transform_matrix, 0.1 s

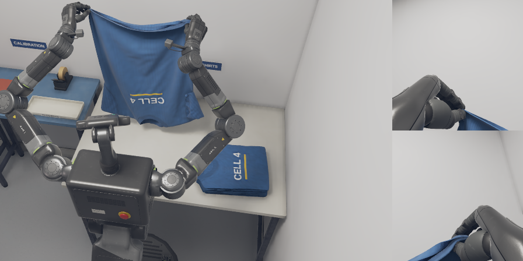R 577 -192 1550, 88 39 -28, 44 -46 77, 0, tips 12 42 122, 17 53 125, 4 54 126, -12 47 122, -27 49 110. L 578 225 1550, 88 -39 -28, -45 -45 -77, 0, tips 15 -41 125, 20 -53 126, 6 -48 125, -12 -47 122, -28 -49 109. Base. Camera -762 -369 2444, 65 6 -76, 13 -99 4
right matrix: -0.171 0.444 0.879 0.577 0.801 -0.457 0.387 -0.192 0.574 0.770 -0.277 1.550; gripper: 0.000; thumb: 0.012 0.042 0.122; index: 0.017 0.053 0.125; middle: 0.004 0.054 0.126; ring: -0.012 0.047 0.122; little: -0.027 0.049 0.110
left matrix: -0.174 -0.445 0.878 0.578 -0.801 -0.454 -0.389 0.225 0.572 -0.772 -0.278 1.550; gripper: 0.000; thumb: 0.015 -0.041 0.125; index: 0.020 -0.053 0.126; middle: 0.006 -0.048 0.125; ring: -0.012 -0.047 0.122; little: -0.028 -0.049 0.109
base: 0.000 0.000 0.000

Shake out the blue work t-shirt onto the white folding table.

right matrix: -0.170 0.446 0.879 0.577 0.801 -0.457 0.387 -0.193 0.574 0.769 -0.280 1.549; thumb: 0.019 0.067 0.110; index: 0.020 0.035 0.117; middle: 0.005 0.044 0.121; ring: -0.012 0.048 0.122; little: -0.027 0.050 0.109
left matrix: -0.173 -0.447 0.878 0.578 -0.802 -0.454 -0.389 0.225 0.572 -0.771 -0.280 1.549; thumb: 0.019 -0.075 0.108; index: 0.020 -0.034 0.117; middle: 0.005 -0.038 0.120; ring: -0.012 -0.048 0.122
